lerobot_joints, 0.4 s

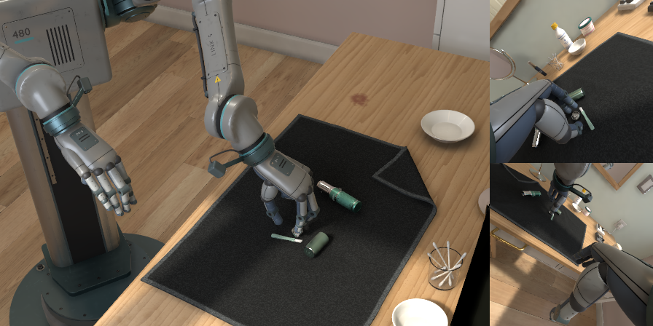R joints 151 17 36 118 -70 -28 66, 499 0 100, 0 0 -100, 89 45 0, 93, tips 15 -10 122, 21 103 119, 4 105 123, -13 105 119, -28 101 98. L joints 132 17 16 83 -63 -51 103, 667 274 40, 0 1 -100, -76 -65 -1, 26, tips 15 -27 122, 23 -68 123, 6 -68 123, -9 -32 78, -18 -32 70. Torso joints 637. Camera 1524 -170 961, -71 30 -63, 43 90 -5
{"right_j1.pos": 151.5, "right_j2.pos": 16.8, "right_j3.pos": 36.3, "right_j4.pos": 117.7, "right_j5.pos": -70.4, "right_j6.pos": -28.2, "right_j7.pos": 65.9, "right_grip.pos": 100, "right_thumb_x.pos": 14.8, "right_thumb_y.pos": -9.7, "right_thumb_z.pos": 122.0, "right_index_x.pos": 21.3, "right_index_y.pos": 103.4, "right_index_z.pos": 119.1, "right_middle_x.pos": 3.9, "right_middle_y.pos": 105.1, "right_middle_z.pos": 122.9, "right_ring_x.pos": -12.6, "right_ring_y.pos": 105.4, "right_ring_z.pos": 119.5, "right_little_x.pos": -28.4, "right_little_y.pos": 101.5, "right_little_z.pos": 98.4, "left_j1.pos": 132.1, "left_j2.pos": 16.6, "left_j3.pos": 16.1, "left_j4.pos": 83.1, "left_j5.pos": -63.2, "left_j6.pos": -50.6, "left_j7.pos": 102.6, "left_grip.pos": 28, "left_thumb_x.pos": 15.3, "left_thumb_y.pos": -27.2, "left_thumb_z.pos": 122.5, "left_index_x.pos": 23.5, "left_index_y.pos": -68.2, "left_index_z.pos": 123.1, "left_middle_x.pos": 6.1, "left_middle_y.pos": -68.1, "left_middle_z.pos": 122.9, "left_ring_x.pos": -8.7, "left_ring_y.pos": -31.6, "left_ring_z.pos": 77.7, "left_little_x.pos": -18.3, "left_little_y.pos": -32.4, "left_little_z.pos": 70.3, "t1.pos": 636.5}

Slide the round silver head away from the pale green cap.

{"right_j1.pos": 151.5, "right_j2.pos": 16.9, "right_j3.pos": 36.4, "right_j4.pos": 117.7, "right_j5.pos": -70.2, "right_j6.pos": -28.3, "right_j7.pos": 65.8, "right_grip.pos": 100, "right_thumb_x.pos": 14.8, "right_thumb_y.pos": -9.7, "right_thumb_z.pos": 122.0, "right_index_x.pos": 21.3, "right_index_y.pos": 103.4, "right_index_z.pos": 119.1, "right_middle_x.pos": 3.9, "right_middle_y.pos": 105.1, "right_middle_z.pos": 122.9, "right_ring_x.pos": -12.6, "right_ring_y.pos": 105.3, "right_ring_z.pos": 119.5, "right_little_x.pos": -28.4, "right_little_y.pos": 101.5, "right_little_z.pos": 98.4, "left_j1.pos": 131.8, "left_j2.pos": 16.7, "left_j3.pos": 16.2, "left_j4.pos": 83.1, "left_j5.pos": -63.7, "left_j6.pos": -50.6, "left_j7.pos": 102.9, "left_grip.pos": 27, "left_thumb_x.pos": 15.3, "left_thumb_y.pos": -27.3, "left_thumb_z.pos": 122.5, "left_index_x.pos": 23.5, "left_index_y.pos": -67.8, "left_index_z.pos": 123.1, "left_middle_x.pos": 6.0, "left_middle_y.pos": -67.5, "left_middle_z.pos": 123.0, "left_ring_x.pos": -8.8, "left_ring_y.pos": -31.4, "left_ring_z.pos": 76.7, "left_little_x.pos": -17.5, "left_little_y.pos": -32.0, "left_little_z.pos": 70.8, "t1.pos": 635.9}
